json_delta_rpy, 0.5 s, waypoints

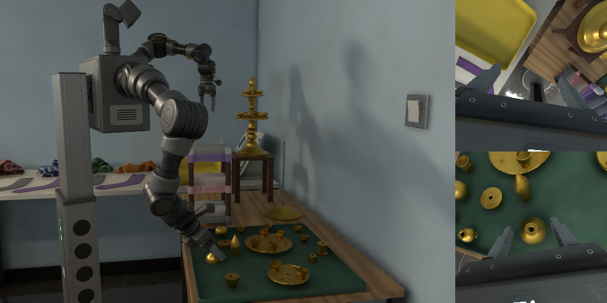R 202 -531 32, 64 3 -77, 5 -100 0, 72. L 587 243 438, 0 0 -100, 0 -100 0, 110. Base. Camera -354 -1553 545, 50 85 -16, 86 -51 0

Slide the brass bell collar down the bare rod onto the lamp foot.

{"right": {"position": {"x": -0.4, "y": 0.4, "z": -11.3}, "grip": 0.29}, "left": {"position": {"x": 0.2, "y": 0.3, "z": -0.1}, "rotation": {"roll": 0.0, "pitch": 0.1, "yaw": 0.0}}}
